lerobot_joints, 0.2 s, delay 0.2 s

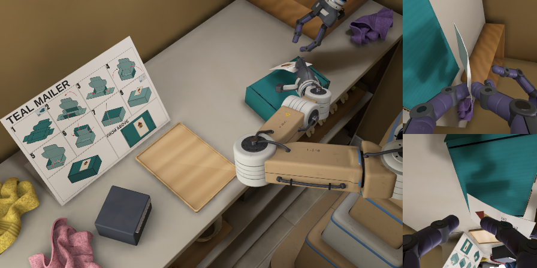R joints 118 22 -123 93 -32 18 13, 489 -75 185, 21 49 -84, -93 37 -2, 24, tips 0 -21 146, 0 20 146. L joints 78 36 -99 126 -10 -47 -84, 433 9 176, 63 -65 -42, 38 -22 90, 0, tips 0 7 145, 0 -4 145. Torso joints 536. Base. Camera 6 889 1150, 39 -43 -81, -73 -69 1
{"right_j1.pos": 117.6, "right_j2.pos": 22.0, "right_j3.pos": -123.3, "right_j4.pos": 93.3, "right_j5.pos": -31.7, "right_j6.pos": 18.2, "right_j7.pos": 12.9, "right_grip.pos": 19, "right_thumb_x.pos": 0.0, "right_thumb_y.pos": -20.8, "right_thumb_z.pos": 146.0, "right_index_x.pos": 0.0, "right_index_y.pos": 19.9, "right_index_z.pos": 146.5, "left_j1.pos": 77.9, "left_j2.pos": 35.6, "left_j3.pos": -99.1, "left_j4.pos": 126.1, "left_j5.pos": -9.8, "left_j6.pos": -46.9, "left_j7.pos": -83.5, "left_grip.pos": 0, "left_thumb_x.pos": 0.0, "left_thumb_y.pos": 7.4, "left_thumb_z.pos": 145.2, "left_index_x.pos": 0.0, "left_index_y.pos": -4.3, "left_index_z.pos": 145.2, "t1.pos": 536.3, "forward.pos": 0.0, "left.pos": 0.0, "turn_left.pos": 0.0}

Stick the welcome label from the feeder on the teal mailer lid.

{"right_j1.pos": 115.5, "right_j2.pos": 21.6, "right_j3.pos": -122.0, "right_j4.pos": 98.5, "right_j5.pos": -32.3, "right_j6.pos": 9.0, "right_j7.pos": 19.4, "right_grip.pos": 19, "right_thumb_x.pos": 0.0, "right_thumb_y.pos": -21.5, "right_thumb_z.pos": 146.7, "right_index_x.pos": 0.0, "right_index_y.pos": 20.0, "right_index_z.pos": 146.4, "left_j1.pos": 68.7, "left_j2.pos": 36.3, "left_j3.pos": -99.9, "left_j4.pos": 122.8, "left_j5.pos": 3.6, "left_j6.pos": -44.5, "left_j7.pos": -92.3, "left_grip.pos": 0, "left_thumb_x.pos": 0.0, "left_thumb_y.pos": -3.3, "left_thumb_z.pos": 140.2, "left_index_x.pos": 0.0, "left_index_y.pos": 11.5, "left_index_z.pos": 136.9, "t1.pos": 536.1, "forward.pos": 0.0, "left.pos": 0.0, "turn_left.pos": 0.0}
